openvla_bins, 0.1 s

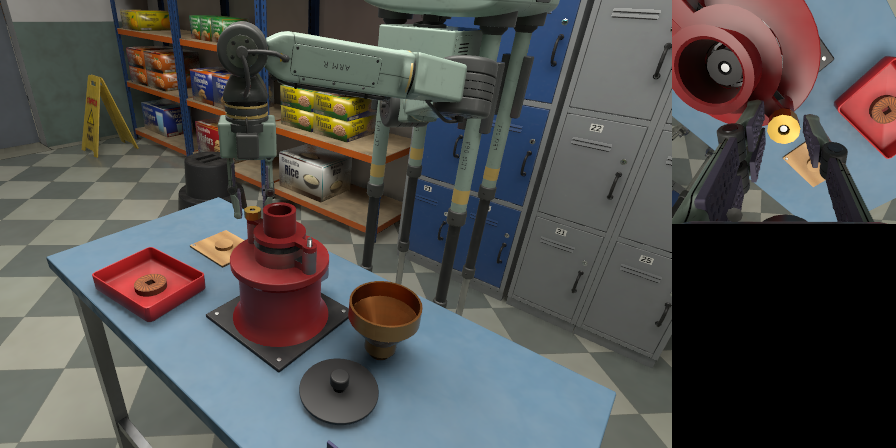R -140 -29 710, -4 88 47, -99 4 -16, 34. Camera 512, 5 -88 -47

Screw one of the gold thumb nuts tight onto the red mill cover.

128 128 128 130 88 107 73
